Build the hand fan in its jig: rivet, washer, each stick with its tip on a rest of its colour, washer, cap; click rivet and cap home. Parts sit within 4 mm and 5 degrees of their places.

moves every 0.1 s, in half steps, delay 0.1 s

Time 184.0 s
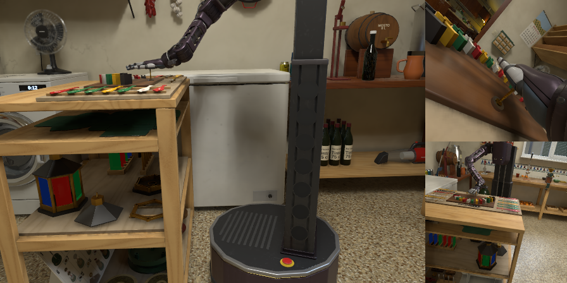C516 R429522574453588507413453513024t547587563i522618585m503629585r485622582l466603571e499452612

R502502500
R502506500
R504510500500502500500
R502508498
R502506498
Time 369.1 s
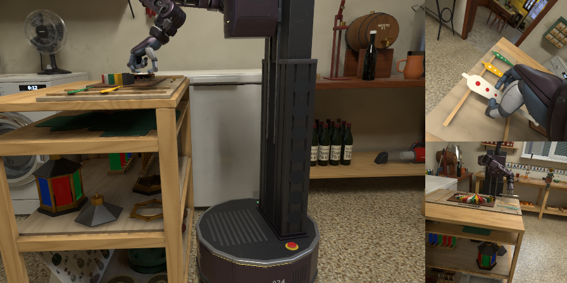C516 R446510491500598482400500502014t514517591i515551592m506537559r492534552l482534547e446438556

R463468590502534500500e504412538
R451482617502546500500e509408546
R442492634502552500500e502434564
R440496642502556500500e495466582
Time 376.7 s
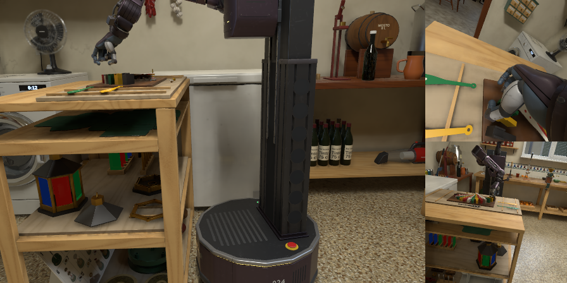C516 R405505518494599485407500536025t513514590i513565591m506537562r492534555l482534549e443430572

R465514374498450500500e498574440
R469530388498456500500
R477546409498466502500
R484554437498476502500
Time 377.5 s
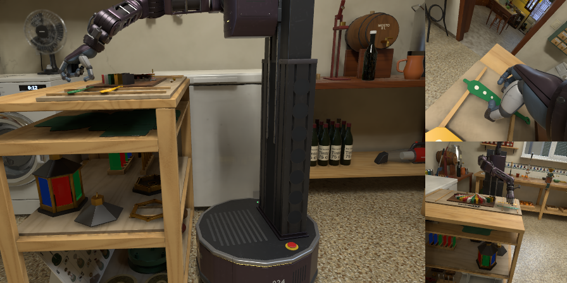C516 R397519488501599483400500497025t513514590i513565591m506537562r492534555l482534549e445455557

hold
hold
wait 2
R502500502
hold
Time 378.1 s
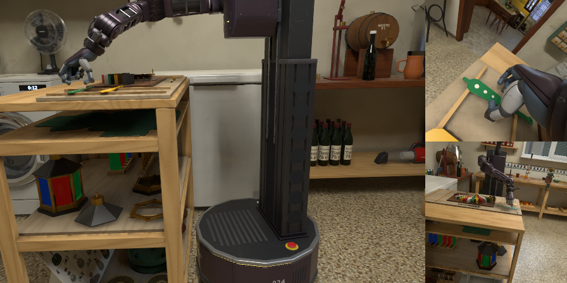C516 R397519488500599483400500497025t513514590i513565591m506537562r492534555l482534549e445455557

hold
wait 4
R502512498t500504500i500495500l501499501e504518502
R500524498e506532500
R500528498e508536502
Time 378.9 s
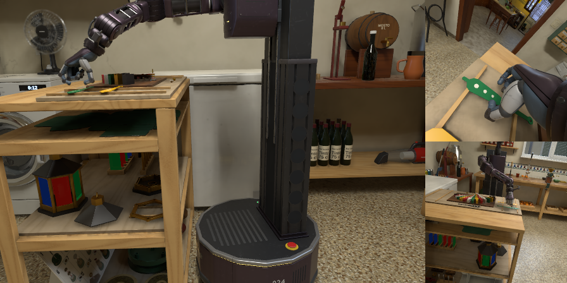C516 R397520488500599483400500497022t513515590i514563591m506537562r492534555l482533549e446458557

R500520498498500500500t501502500i501495500e504526498
Rt501502500i501495500e502518500
R502502500
Rt500503500i500496500e500512502
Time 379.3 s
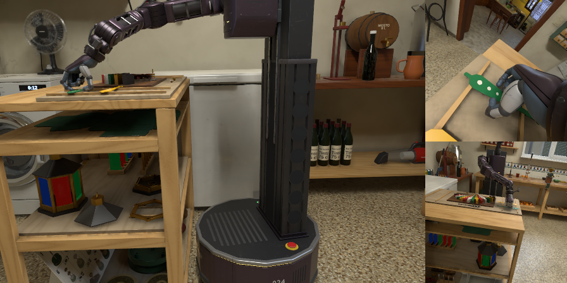C516 R396524488501598482400500497015t514519590i515556591m506537562r492534555l482533550e446462557

Rt500504500i500496500
Rt500503500i500498500e502512502
Rt500501499m500500499r500500499
R502500500t500501499m500500498r500500498l500500498e502514502
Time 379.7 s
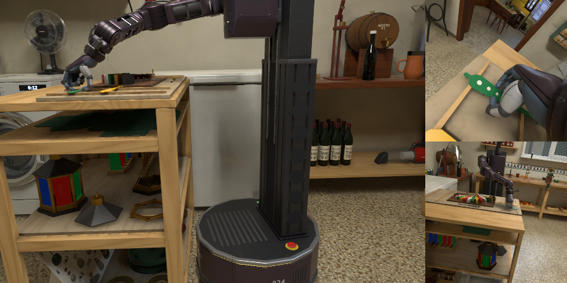C516 R396524488501598482400500497013t514520591i514555592m506537562r492534555l482533550e447463557

Ri500498499m500500497e502514502
Rr500500498l500500498
R502498500e502512504
R502490500
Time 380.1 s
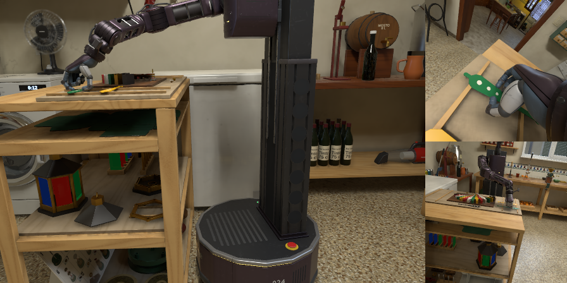C516 R396524488500598482400500497013t514520590i515555591m506537559r492534553l482533548e447466558

R502480500m500500499r500501498l500501499
R502464500
R502454500
R502452500
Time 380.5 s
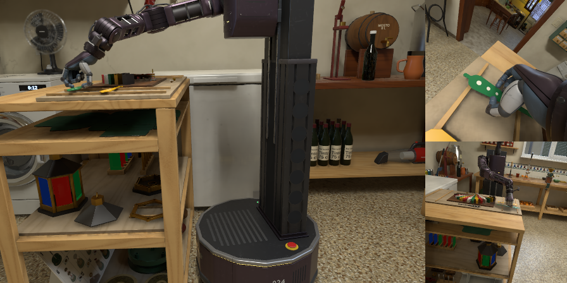C516 R396518489500598482400500497013t514520590i515555591m506537558r492535551l482534547e446464559

R502458498
R502474498
hold
R502498500
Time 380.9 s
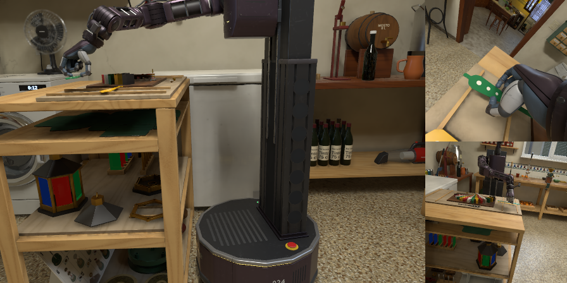C516 R396513488500598482400500497013t514520590i515555591m506537558r492535551l482534547e445461560

hold
hold
R504492504t500502500i501497499m500500499
R507482510500504500500
R512468529500510500500
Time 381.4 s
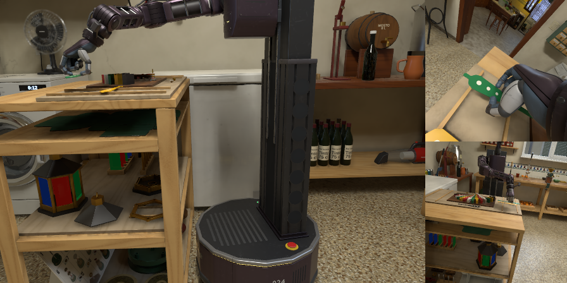C516 R397511489500598482400500498013t514521591i515555591m506537558r492535551l482534547e445460561

R521460553500518500500e483464553
R533464584500528500500e480436577
R544478610500536500500e481416585
R551492625498542500500
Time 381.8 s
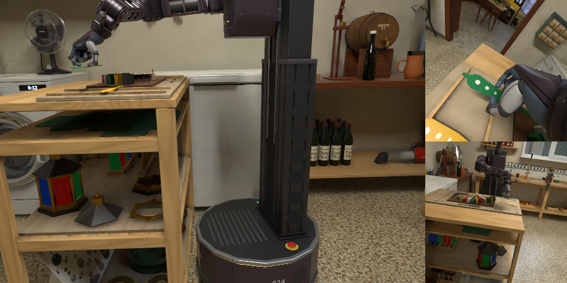C516 R402505503497598482401499514012t514521591i515555591m506537557r492535551l482534547e441450574

R554498633500544498500
R552498633500544498500e510390564
R554498633500544500500e517368543
R552498633500546500500e524376535
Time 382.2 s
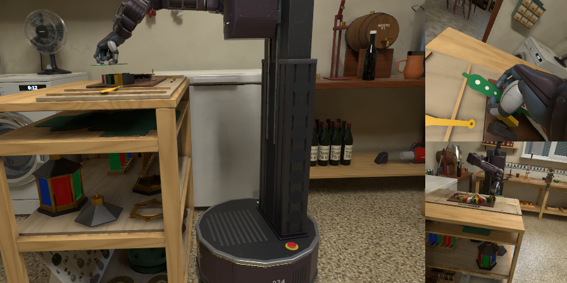C516 R411505529491598482409499541012t514521591i515555591m506537557r492535551l482534547e442433588

R551502625500544498500e524420539
R540506606500538498500e518456539
R531510580502528500500
R521516549502518500500
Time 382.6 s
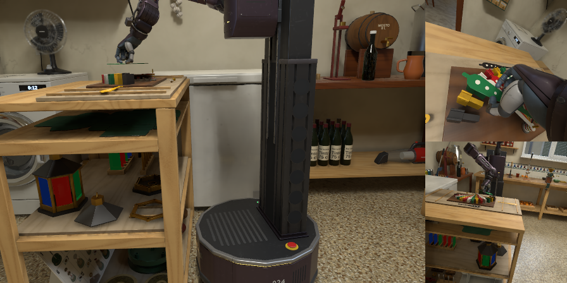C516 R419506550487598484422500563012t514521591i515555591m506537557r492535551l482534547e446423596

R511516523
hold
R502504500
hold
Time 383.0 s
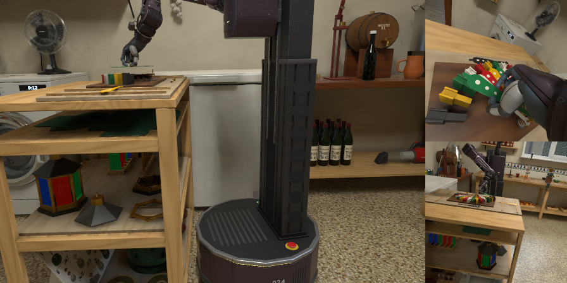C516 R420508553486598485424500565012t514521591i515555591m506537557r492535551l482534547e446425597

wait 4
R502498496
hold
hold
hold
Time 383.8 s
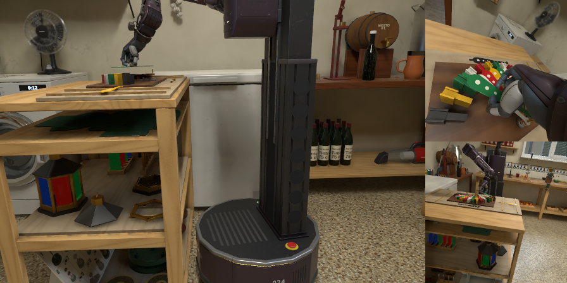C516 R420508553486598485424500565012t514521591i515555591m506537557r492535551l482534547e445425597

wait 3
R504500502
R504504506
R504508506
R502510502500500498500
R502510498
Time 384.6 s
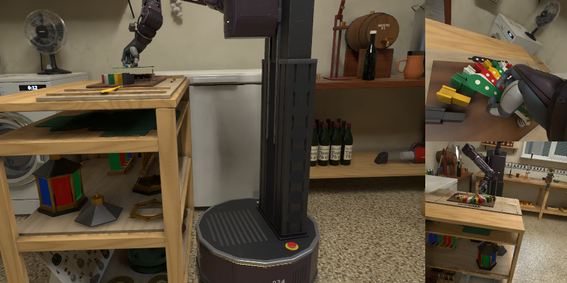C516 R420510554487598485424500565012t514521591i515555591m506537557r492535551l482534547e445426598

R502510498
R502514498
R502518498
hold
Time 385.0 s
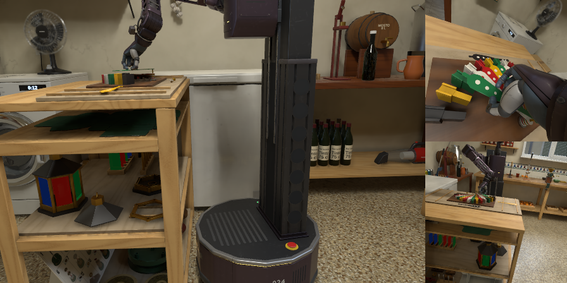C516 R420512554487598485424500565012t514521591i515555591m506537557r492535551l482534547e445428597

hold
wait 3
R502504498500500502500
R504506498
R504510498
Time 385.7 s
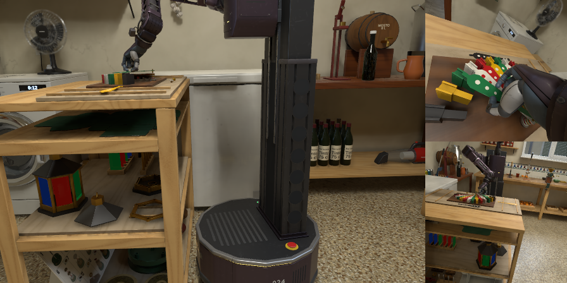C516 R420513554487598485424500565012t514521591i515555591m506537557r492535551l482534547e444429597

R502508500
R502506500
hold
hold
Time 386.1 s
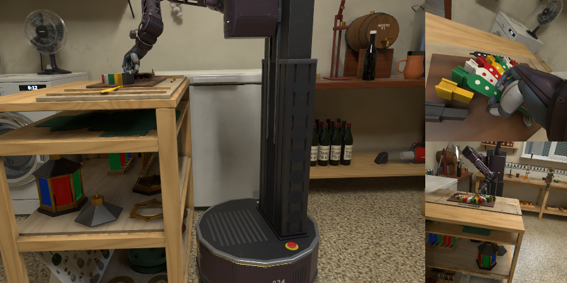C516 R420515554487598485424500565012t514521591i515555591m506537557r492535551l482534547e444430597

hold
hold
hold
Ri500499500
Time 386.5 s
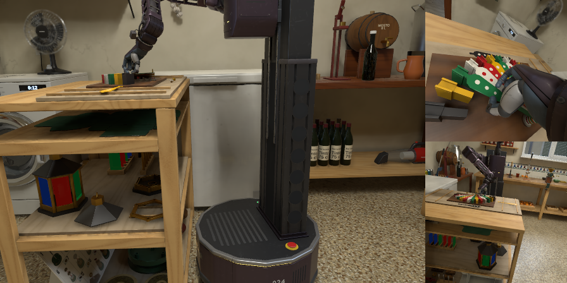C516 R421515554486598485424500565012t514521591i515555591m506537557r492535551l482534547e444430597

Rt500498500i500503500
Rt499495501i499506500
Rt499491501i499510500m500500501r500500501l500500501
Rt499494500m500500503r500499502l500499502
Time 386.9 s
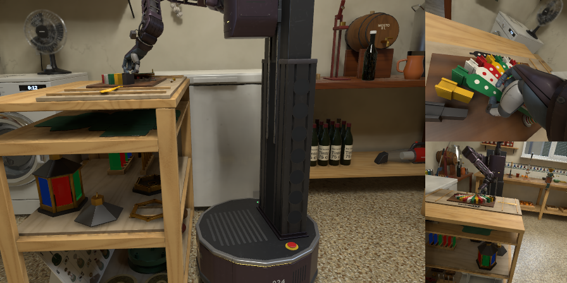C516 R421515554487598485424500565019t513517592i514560592m506537558r492535551l482534547e444430597

Rt500497499i499505500m500500504r500499503
Rl500499502
Rr500500502
Rm500500501
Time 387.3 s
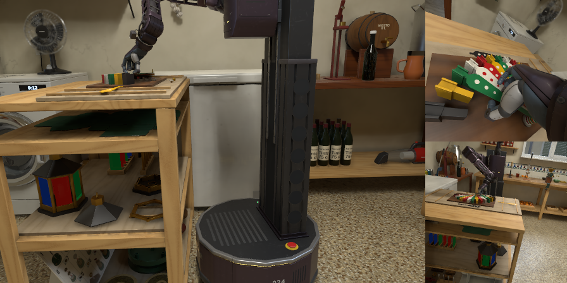C516 R421515554487598485424500565025t514514591i514565592m506537562r492534555l482533550e444430597

Rr500500501
Rr500500501
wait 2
R502496498
R502490498e502488496
R502480498
R502466496
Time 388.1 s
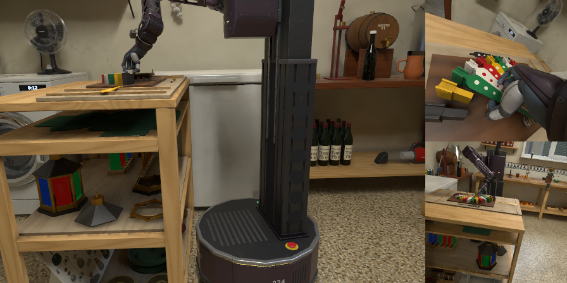C516 R420513554486598485424500565025t513514591i514565592m506537562r492534555l482533550e444428596

R503456488500498500500
R502460466500490500500
R500472438502480500500
R498486402502468500500e492492436
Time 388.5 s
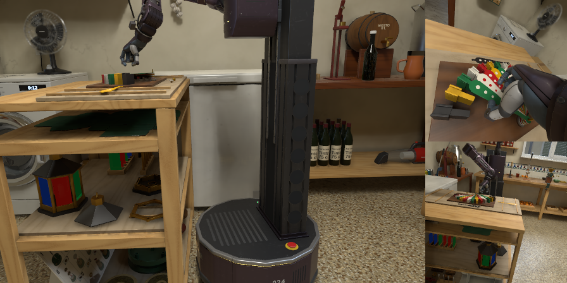C516 R421506548488598484420500561025t513514591i514565592m506537562r492534555l482533550e445424594

R499494374502460500500e491498416
R500500358502454500500e494504402
R501500352502452500500e498508406
R501502350502450500500e501518410
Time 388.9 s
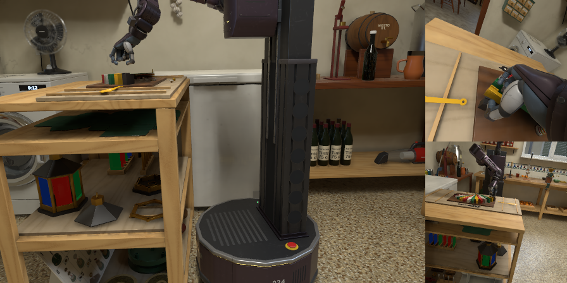C516 R420506519494598483405499532025t513514591i514565592m506537562r492534555l482533550e444424577

R501506352500450500500e499540420
R500520364500454500500e498558432
R499536384500462500500e498576440
R499550416500472500500e501572452
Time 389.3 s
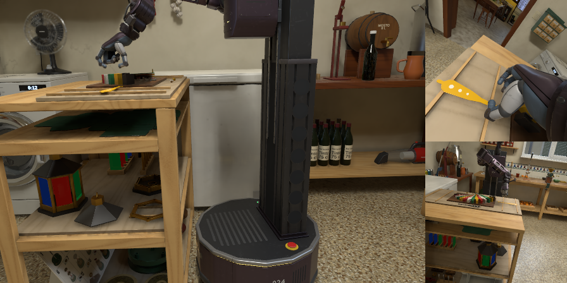C516 R421509496499599483400500506025t513514591i514565592m506537562r492534555l482533550e444434562

R501556446500482500500e500574472
R500546472e499558490
R500532492498496502500e498542498
R500516500e498518504
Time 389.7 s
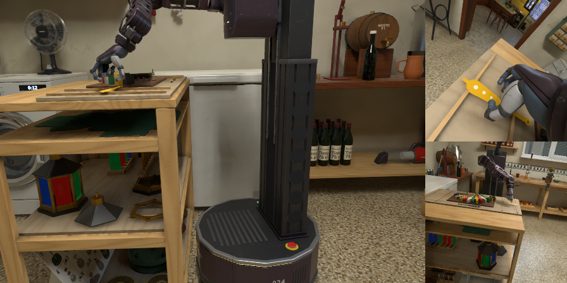C516 R420519489500599483400500498025t513514591i513565592m506537562r492534555l482533550e444445558

Re498508502
R502500500500500500500
hold
hold
hold
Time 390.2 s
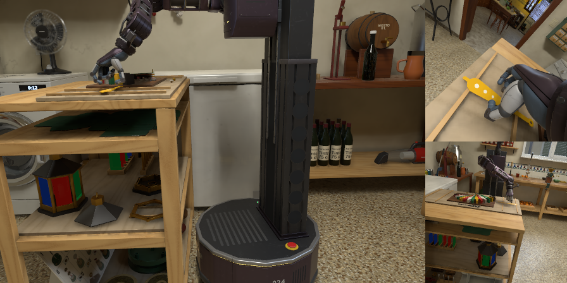C516 R420519489500599483400500497025t513514591i513565592m506537562r492534555l482533550e444446558

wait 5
R502498502
hold
hold
hold
R502512498500504500500t500505500i500495500
R502524498500506500500e502532496
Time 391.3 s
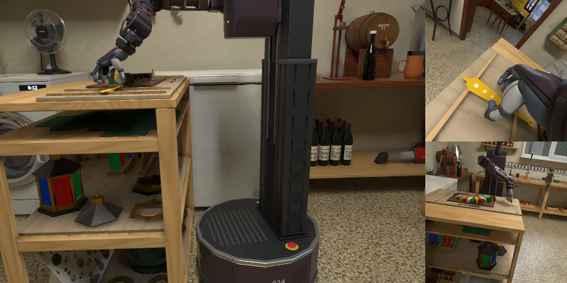C516 R420519489500598483400500497025t513514591i513565592m506537562r492534555l482533550e444446559

R504528498i500495500e502538498
R502520500500502500500i501495500e500532506
Ri501495500e500518502
Rt501502500i501495500
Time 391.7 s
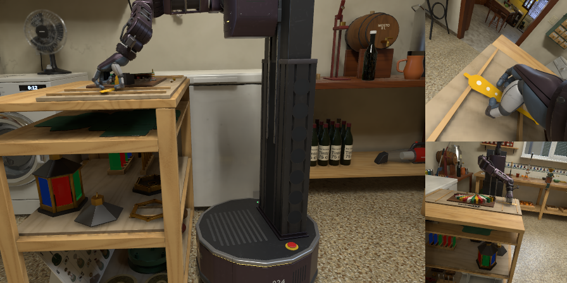C516 R420524489500599483400500500016t513519591i514557592m506537562r492534555l482533550e444452559

Rt501503500i501495500
Rt501504500i501495500
Rt500500499i500499499
Rt500501499i500498499m500500498r500500498l501500499
Rl501501498
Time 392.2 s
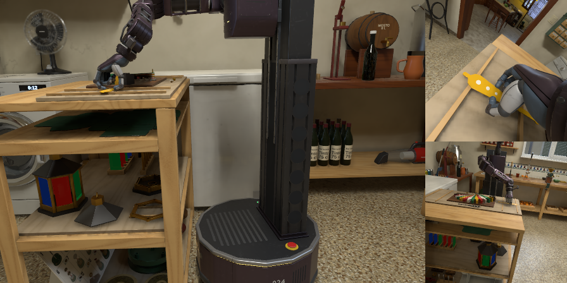C516 R420524489500599483400500500013t514520590i515554591m506537561r492534555l482533549e444452559

Rt500503499i500497499m500500497r500500497
hold
Rm500500498l500500499
R502492500t500502499r500501499
R502480500
R500464498
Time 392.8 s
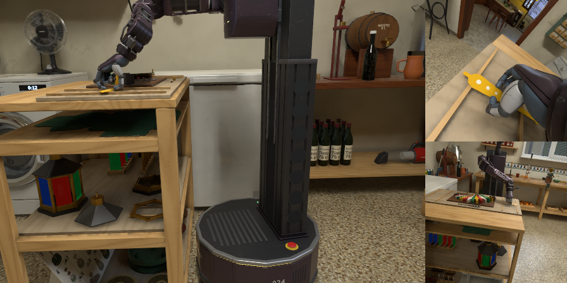C516 R421522489500598483400500500012t514521591i514555592m506537558r492534552l482534547e444451559

R502454498e498462500
R502454500e498458500
R504458500
R502474500
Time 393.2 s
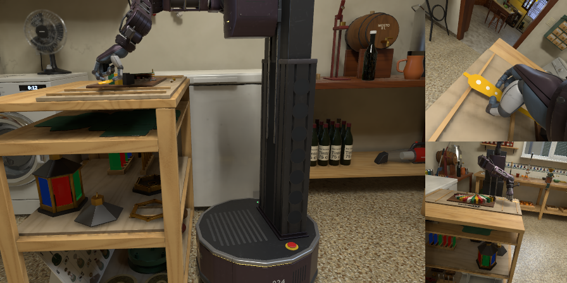C516 R420515489500599483400500500012t514521591i514555592m506537558r492535552l482533547e444445560

hold
hold
hold
hold
R502490502500502500500
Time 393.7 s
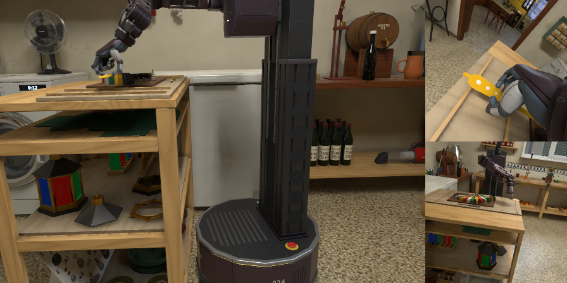C516 R420513489500599483400500500012t514521591i514555592m506537558r492535552l482533547e444444560

R503480510500504500500
R504466536500508500500
R508462566500514500500e491462555
R510468602498524500500e494442568
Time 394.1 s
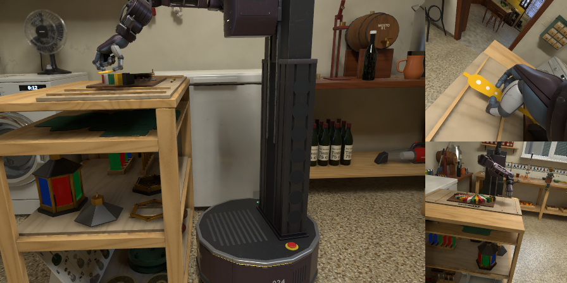C516 R421508495499598483400500505012t514521591i514555592m506537558r492535552l482533547e443440565

R512480630498532500500e499432580
R513490648498536500500e507422580
R515496657498538500500e511436587
R515500657500538500500e512460601
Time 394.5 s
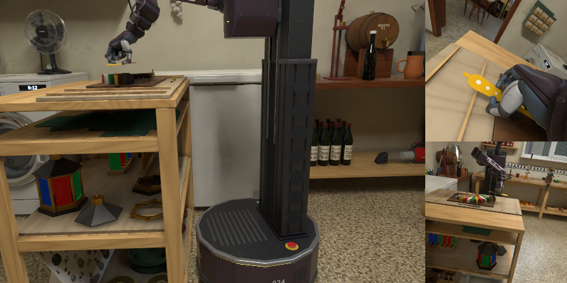C516 R423505526494598481405500530012t514521591i514555592m506537558r492535552l482533547e443427581

R515500649500536500500e514484605
R511506626500530500500e515496591
R510512596500524500500
R507516556500516500500
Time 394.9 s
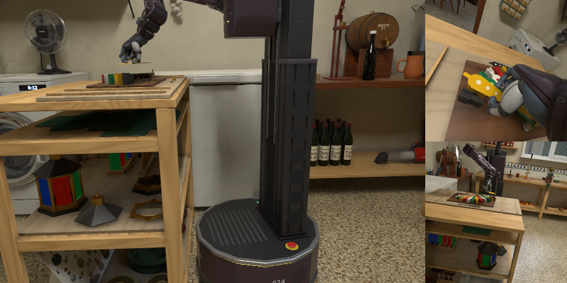C516 R424506547490598481411500546012t514521591i514555592m506537558r492535552l482533547e446425599

R504514526
R502510508
hold
hold
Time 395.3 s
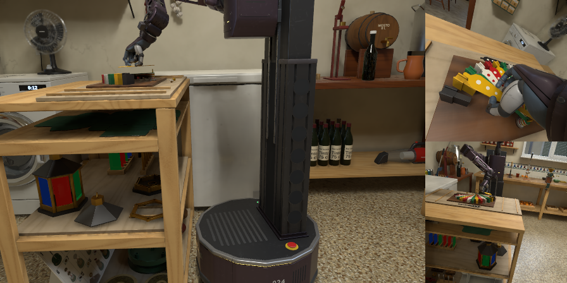C516 R425508550490598482413500549012t514521591i514555592m506537558r492535552l482533547e446427601

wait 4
R500506498
R500514498
R500516498
R500512498
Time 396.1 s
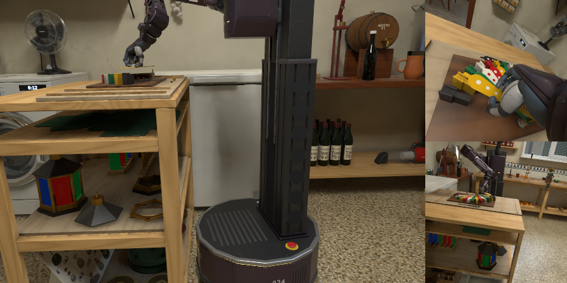C516 R425510550490598482413500549012t514521591i514555592m506537558r492535552l482533547e445428601

R502514498
R502516498
hold
hold
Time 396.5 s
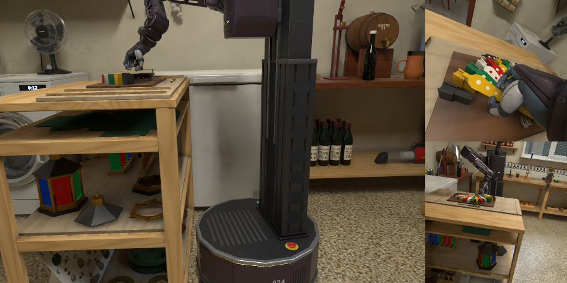C516 R424513550490598482413500549012t514521591i514555592m506537558r492535552l482533547e445431600

hold
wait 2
R502502500498498502500
R504504500496498502500
R504508500
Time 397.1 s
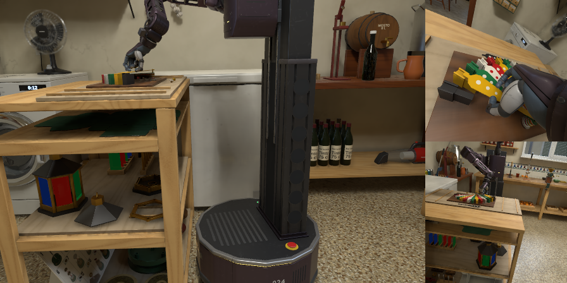C516 R424513550489598481412500548012t514521591i514555592m506537558r492535552l482533547e445431601

R502508500
hold
R502502498
R502500498
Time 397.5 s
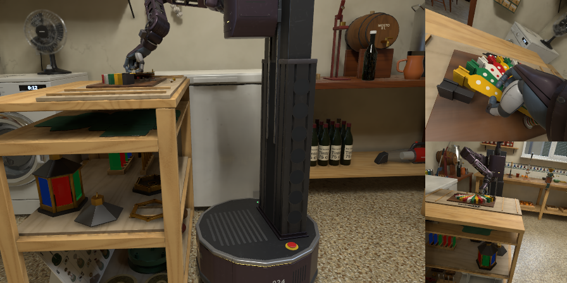C516 R424514550489597480412500548012t514521591i514555592m506537558r492535552l482533547e445432601

hold
hold
Rt500501500i500498500
Rt500500499i500501500
Rt499494500i499507500m500500501r500500501l500500501
